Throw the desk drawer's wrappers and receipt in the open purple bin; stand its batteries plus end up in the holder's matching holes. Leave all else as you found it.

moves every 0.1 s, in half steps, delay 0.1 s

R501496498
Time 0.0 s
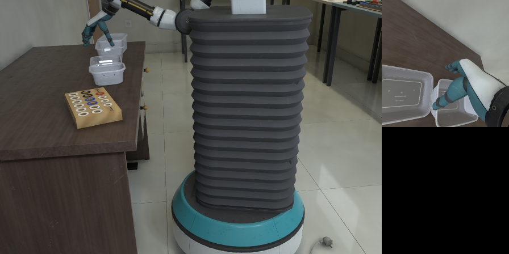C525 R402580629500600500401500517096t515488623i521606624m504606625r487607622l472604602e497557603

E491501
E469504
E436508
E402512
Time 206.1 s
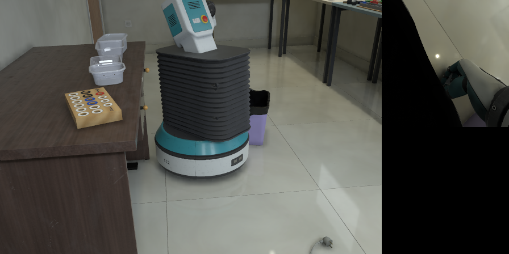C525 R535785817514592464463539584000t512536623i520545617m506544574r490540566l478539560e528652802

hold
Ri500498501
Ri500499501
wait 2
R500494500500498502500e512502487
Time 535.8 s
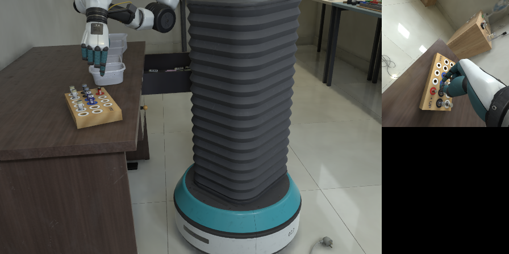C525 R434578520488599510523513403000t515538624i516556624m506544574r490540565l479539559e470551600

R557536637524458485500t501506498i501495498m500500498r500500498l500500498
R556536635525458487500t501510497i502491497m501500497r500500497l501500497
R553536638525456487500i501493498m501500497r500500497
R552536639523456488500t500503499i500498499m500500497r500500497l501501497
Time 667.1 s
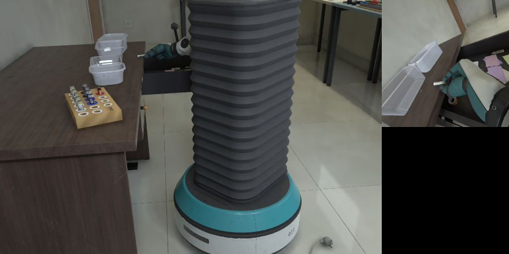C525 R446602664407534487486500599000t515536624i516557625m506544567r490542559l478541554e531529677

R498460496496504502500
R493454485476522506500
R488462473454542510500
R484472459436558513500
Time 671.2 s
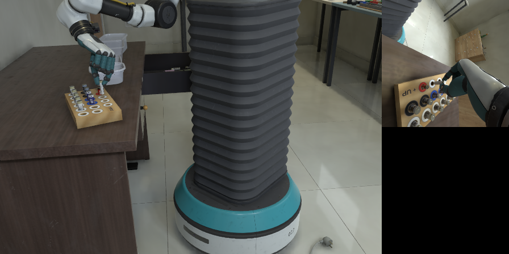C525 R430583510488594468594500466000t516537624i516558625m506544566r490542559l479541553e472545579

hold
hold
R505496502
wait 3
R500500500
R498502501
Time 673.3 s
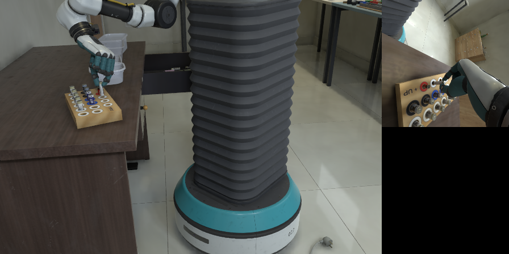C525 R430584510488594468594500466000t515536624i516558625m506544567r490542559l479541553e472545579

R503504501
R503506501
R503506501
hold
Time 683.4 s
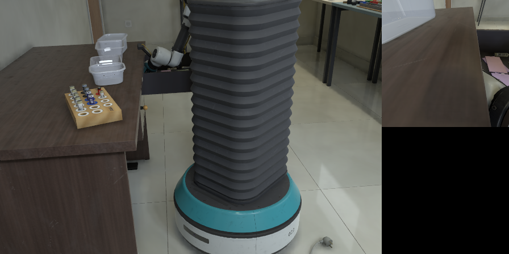C525 R428638688436577497495500600039t516509624i516581626m506543574r490540566l479539559e507540670

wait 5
Rt499502500i500498500
Rt499507500i500494499m500500499r500500499l500500499
Rt499511500i500489499m500500497r500500497l500500497
Rt499512499i500489498
Rt499513499i500489499m500500497r500500497l501500497
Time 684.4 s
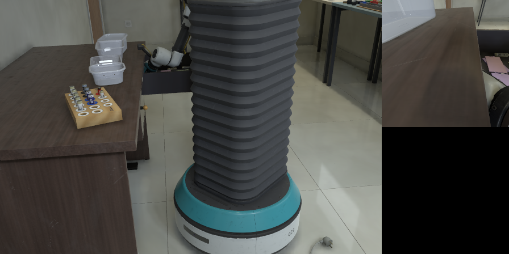C525 R427638687436577497495500600029t517514624i516573625m506543571r490540564l479539557e507540670

Rt498512499i500491499m500500497r500500497
Rt498512499i500493499m500500497r500500497l501501498
Rt498511499i500493499m500500497r500500497l500500498
Rt498511498i500494499m500500497r500500497l500500498
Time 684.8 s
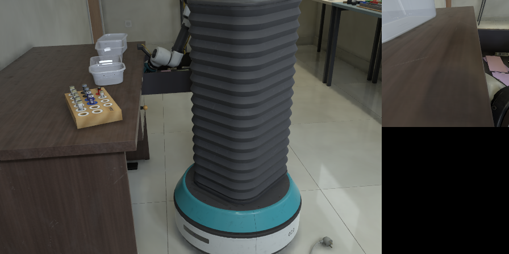C525 R427638687436577496495501600016t518522624i516563624m507543568r491540560l479540554e507540670

Rt498511498i500495499m500500497l500500498
Rt498510498i500496499m500500497r499501498l500501498
Rt498509499i501497500m500501498
Rt498509499i501497500m500501498r500501499l500501499
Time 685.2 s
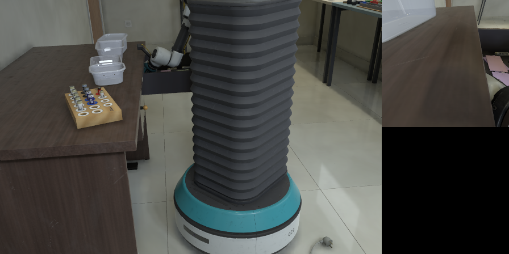C525 R427638687436577496495501600009t518527623i516558623m507544564r490541558l479540552e507540670

Ri500497500m500501499r500501499l500501499
Rt498509498i500496499r500501499
Rt498509498i500496499r500501499
Rr500501499
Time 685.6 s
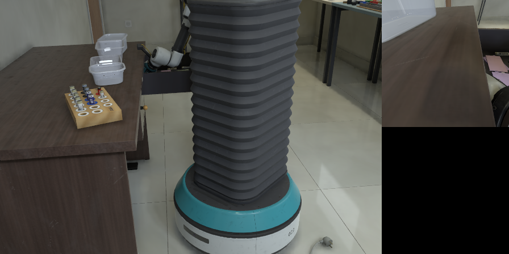C525 R427638687436577496495501600002t519532623i517554622m507545563r490542556l478541551e507541670

Rr500502499
hold
Rt498505499r499500500
R503498503t499501500i500499500r500499500
R505496502t500499500i500501500
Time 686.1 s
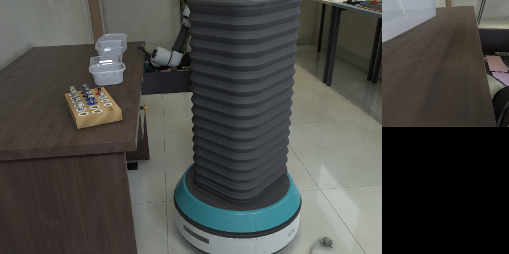C525 R427638687436577496495500600002t519532623i517553622m507545563r490543556l478541551e507541670

R505494502t500497500i500504500
R504494500t499495500i499507501m500500501r500500501
R506492499t497480501i498522503m500500502r500498503l501498503
R510488498t496475500i499523503m500499507r500498506l500498505
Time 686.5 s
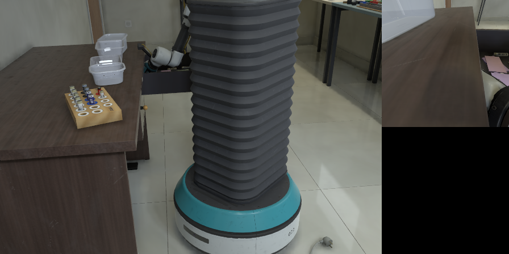C525 R428638687436577497495500600015t518524624i516564624m507545564r490542557l479541552e508540671

R518484501t496476499i500518501m500500506r500499504l500499504
R525480502t497486498i500509500m500500506l500500502
R534478507t499501500m500500505r500500502l500500503
R543478509t500507501
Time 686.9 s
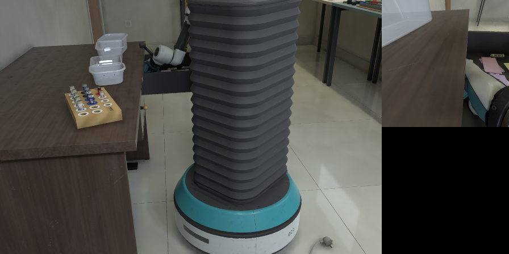C525 R432635688436577497495500600046t514501623i515582625m507544571r490541561l478540556e511537674

R550482515t501508501i500501500r500500502
R554488517r500500502l501500502
R547492516r500500502
R535494510r500500502
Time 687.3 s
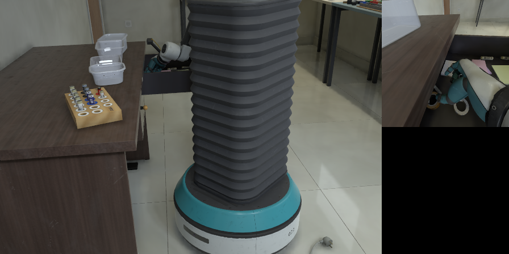C525 R443633692436577497495500600039t515510624i515583625m507544574r490540564l479539559e516532678

R517496503
hold
hold
hold
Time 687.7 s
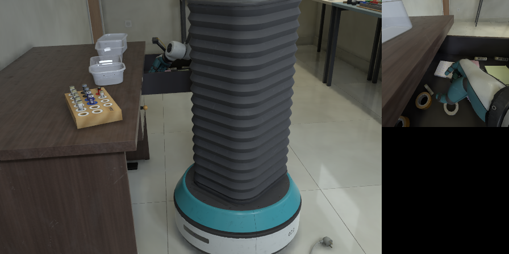C525 R445633692436577497495500600038t515510624i515583625m507544574r490540566l479539559e518531678

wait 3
R511496500
R524498500
R538500502
R545500502
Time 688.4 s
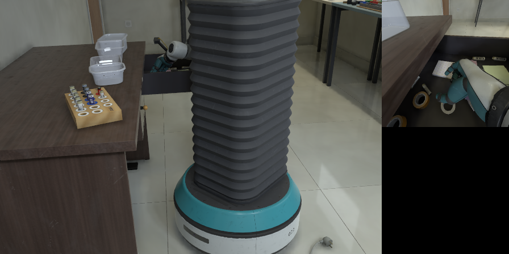C525 R448633693436577497495500600038t515510624i515583625m507544574r490540566l479539559e520531678

R545500502
R538500501
R522500499
hold
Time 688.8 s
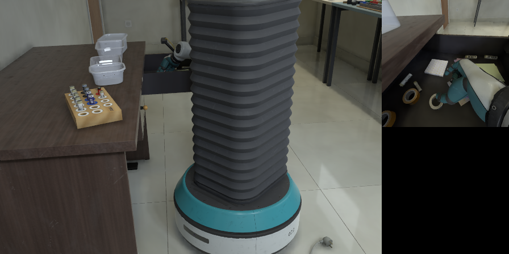C525 R456634693436577497495500600038t515510624i515583625m507544574r490540566l479539559e524530678

hold
R501496497
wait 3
R500474500500502500500
R501456502497508499500
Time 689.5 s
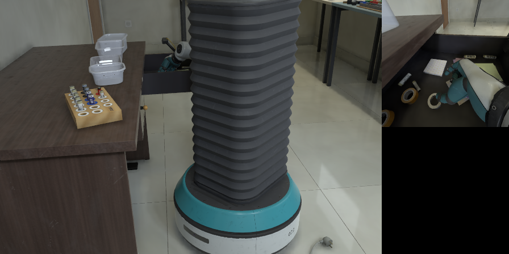C525 R456633693436577497495500600038t515510624i515583625m507544574r490540566l479539559e524529678

R506456513487534501500
R512472521479562503500
R526488528477586504500
R536500527483596501500
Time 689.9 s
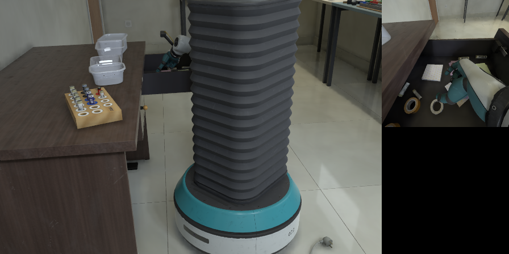C525 R458627697436576507522509597038t515510624i515583625m507544574r490540566l479539559e522523683

R547506523491600495500
R554504517498600490500
R563502509500598485500
R567502503502592479500
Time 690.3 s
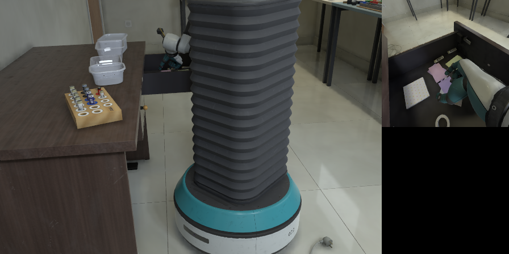C525 R470628703458580544581512557038t515510624i515583625m507544574r490540566l479539559e513526683

R567506494498584477500
R562510492495568478500
R556514492490548487500
R549514496490528493500
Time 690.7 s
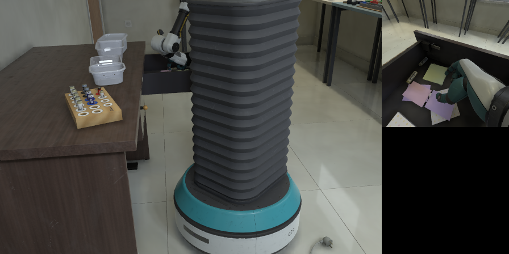C525 R483631703492585553599501514038t515510624i515583625m507544574r490540566l479539559e505526683

R543508498492512497500
R536502497
R530498498
R523496498
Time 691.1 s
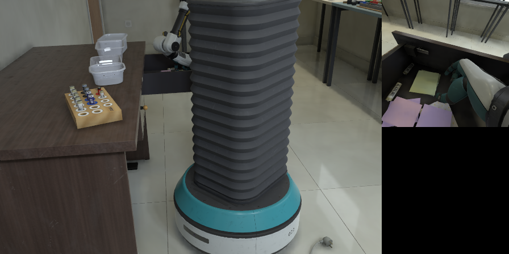C525 R491632702495587550600500509038t515510624i515583625m507544574r490540566l479539559e508525683

R522496501
R525496502
R522496501i500503500
R518496501i499504500
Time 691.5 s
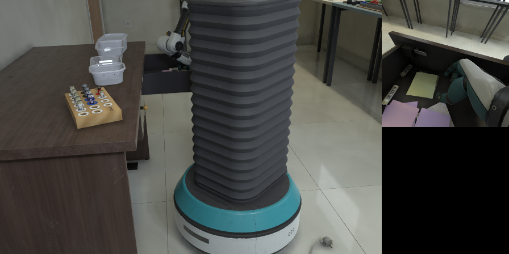C525 R494632703496587550600500509037t515510624i515581626m507544574r490540566l479539559e510524684

R513496501
R511496500
Ri500503499
hold
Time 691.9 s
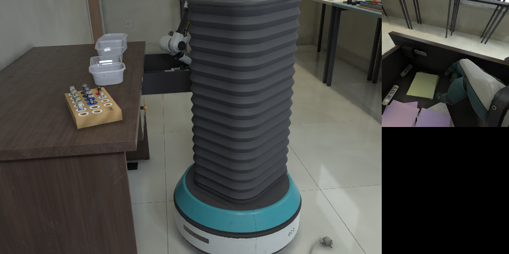C525 R496632703496587550600500509038t515510624i515582626m507544574r490540566l479539559e511524684

R499496498i500504499
R495496498
R488496497i500505500
R481496497
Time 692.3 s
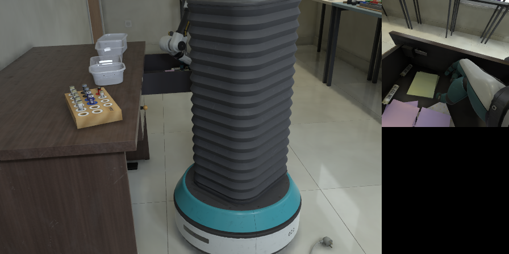C525 R495632703496587550600500509039t515510624i515586625m507544574r490540566l479539559e511524684

R483496497i500500501
R490496498i500497500
Ri500497500
hold
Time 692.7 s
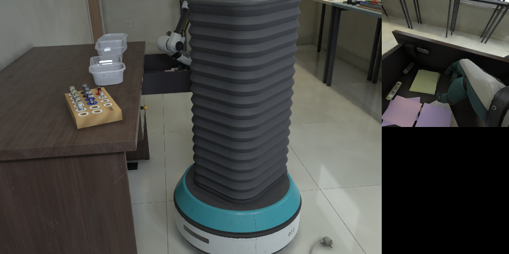C525 R493632703496587550600500509039t515510624i515585625m507544574r490540566l479539559e509524684

hold
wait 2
R485498526500498500500
R470500555500494500500
R456502577500490500500
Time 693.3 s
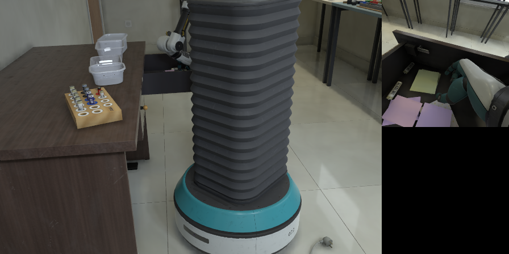C525 R491632706495587550600500510039t515510624i515584625m507544574r490540566l479539559e507524684

R456502577500488500500
R459502571500488500500
R465502564502488499500
R470502555502490499500
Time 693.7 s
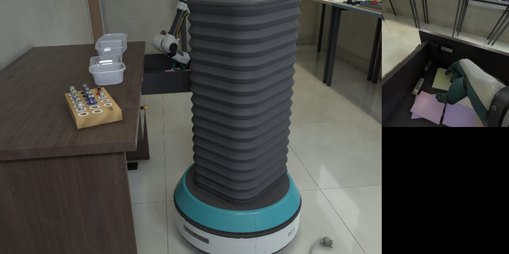C525 R482634722491587549598500518039t515510624i515584625m507544574r490540566l479539559e502526683

R474504549501492502500
R477504541
R481504535
R483506525
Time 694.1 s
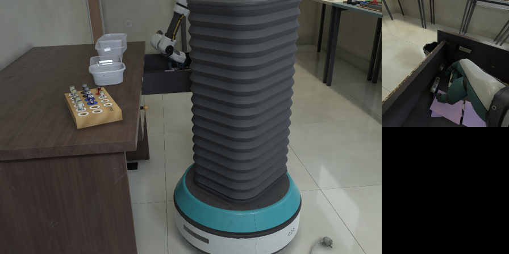C525 R478635730489587549598500522039t515510624i515584625m507544574r490540566l479539559e499529680

R487506519
R492506512
R496504506
R500502500
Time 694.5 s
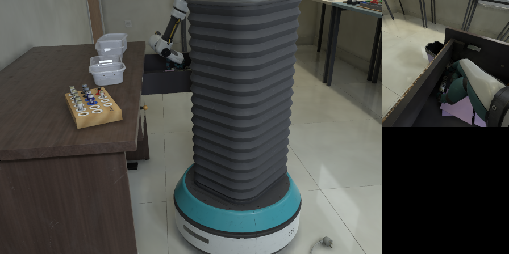C525 R475638734489587549598500522039t515510624i515584625m507544574r490540566l479539559e496534676

hold
hold
Rt499500500
hold
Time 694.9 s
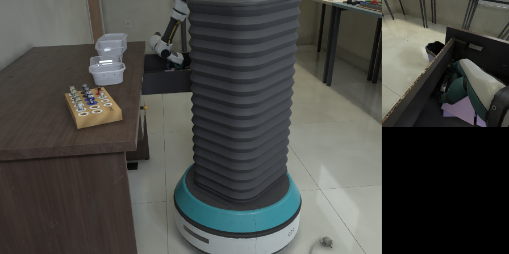C525 R475638734489586549598500522039t516510624i515584625m507544574r490540566l479539559e496534675

Rt499504500i500495500
Rt499505500
Ri500495500
Rt499504500i500495500
Rt499504500i500495500
Rt499499500i500495500
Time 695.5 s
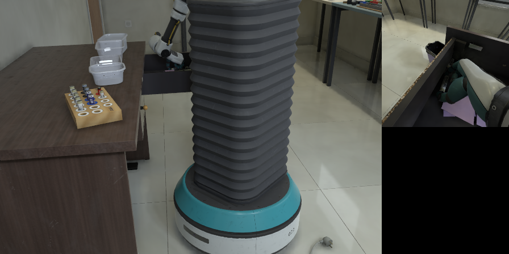C525 R475638734489586549598500522032t516514624i515578625m507544574r490540566l479539559e496534675

Ri499495500
hold
Rt499504500i500497500
R498498496500500500500t500509500i501493499m500500498r500500498l500500498
Rt500513499i501489498m500500497r500500497
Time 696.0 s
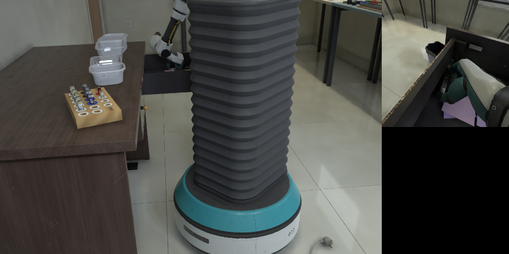C525 R475638734489586549598500522032t516513624i515576626m507544574r490540565l479539559e496534675

Rm500500497l501500497
Rt500513498i501488498m500500497r500500497
Rm500500497r500500497l501500498
Ri501489498m500500497l500500498
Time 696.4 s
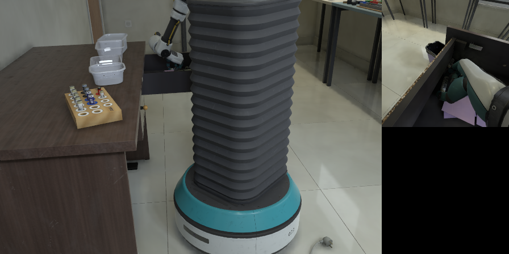C525 R475638734489586549598500522029t516515624i515574625m507544567r491540560l479539555e496534675

Rm500500497r499500497l500500498
hold
R501496497m500500497r500501497l500501498
R501486497
R500474496
R499452487508504503500m500501498r499501499l500501498
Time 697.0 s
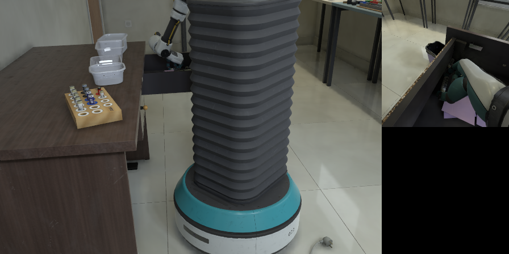C525 R475637734489587549598500522029t515515624i515575625m507544564r490541557l479540553e496532677

R496438476519508507500
R490434458534514522500
R484438446545522537500r500502499
R482446436550526552500
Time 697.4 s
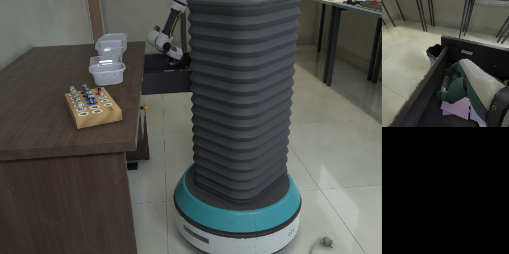C525 R473625728484574566599509514029t515515624i515575625m507545563r490542556l478541551e498522685

R479450435549528561500
R481452434546528569500
R479452435541530576500
R479452435534528581500
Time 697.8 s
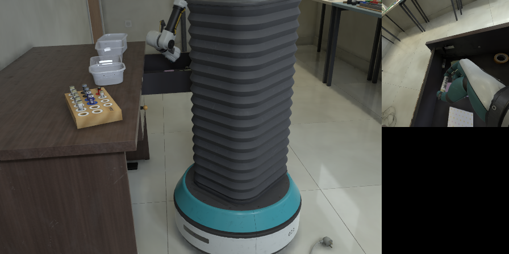C525 R469615718474544586590543505029t515515624i515575625m507545563r490543556l478541551e501521686

R478452436530528585500
R480452437524528588500
R478452437519526590500
R478454437513526593500
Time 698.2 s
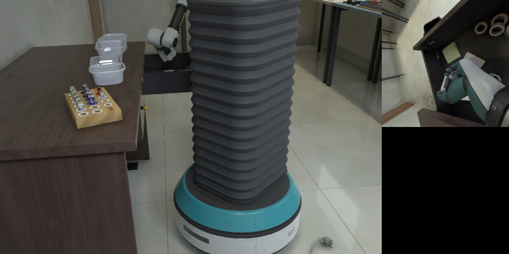C525 R464604705476509597546589503029t515516624i515575625m507545563r490543556l478541551e504521686

R477454438507526593500
R476456436501526594500
R474456437494524595500
R472460438488524595500
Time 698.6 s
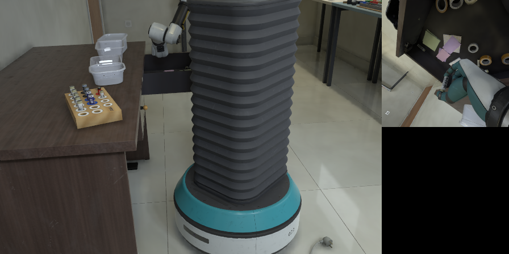C525 R461597695490498599494600502029t515516624i515575625m507545563r490543556l478541551e506521686

R468462440484524595500
R466468439476524592500
R463472438469524591500
R458480436461522588500
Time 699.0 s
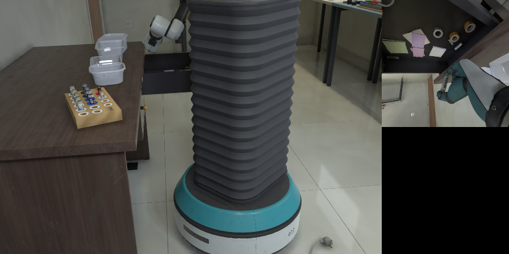C525 R454590681506514599430571494029t515516624i515575625m507545563r490543556l478541551e508521686

R455488435455520581500
R453496434451518577500
R453502434447516572500
R458510440449512558500
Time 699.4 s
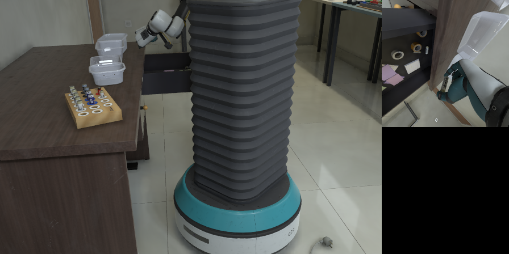C525 R446590670504543590405529490029t515516624i515575625m507545563r490543556l478541551e508523685

R464518450455510546500
R480528470473506528500
R492536486
R500532496
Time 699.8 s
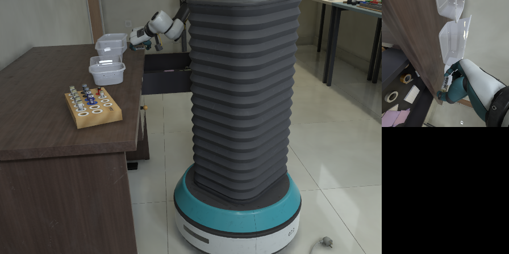C525 R440597662494564577400500492029t515516624i515575625m507545563r490543556l478541551e512527682

R501524497
R502516499
R500512500
hold
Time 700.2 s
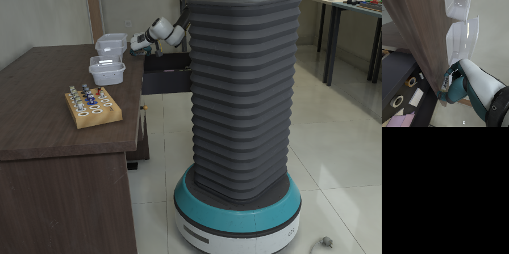C525 R440601662494564577400500492029t515516624i515575625m507545563r490543556l478541551e514531679

hold
R501498497
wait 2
Rt500507499i501494499
R499496498t500501500i500499500
R499494498t500498500i500502500
R499492498t500496500i500504500
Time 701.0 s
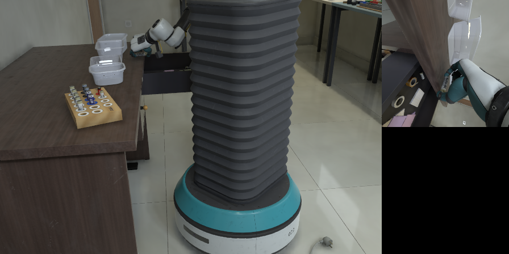C525 R440601662494564577400500492031t515515624i514576625m507545563r490543556l478541551e514531679

R501490497
R501484497i500503500m500500501
R501476497t500501500m500499505r500499502l501498503
R499468498t500501500m500498507r500498506l500498505
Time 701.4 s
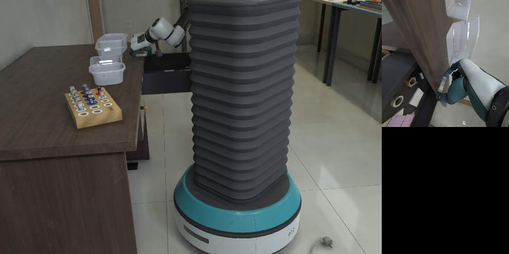C525 R440599662494564577400500492036t515511624i514580625m507545563r490543556l478541551e513529681

R501460497i501501500m500498508r500499504l500499504
R504452498505496496500m499500506r500499506l500500502
R512456501520482482500r500499505l501500502
R519464507541466469500m500501502r500498503
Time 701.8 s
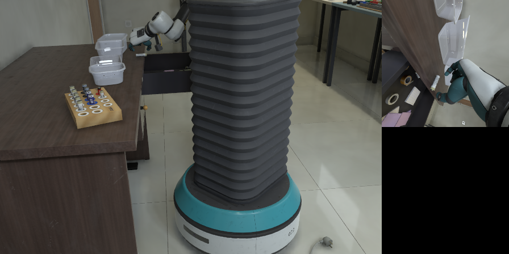C525 R441591662493561579401505488035t515512624i515581625m506543573r490541564l478539556e509522685

R522474510556454459500r500500502l500500502
R519478509563446454500m500500501r500500501l500500502
R515482509566444453500
R510482508569446454500l500500502
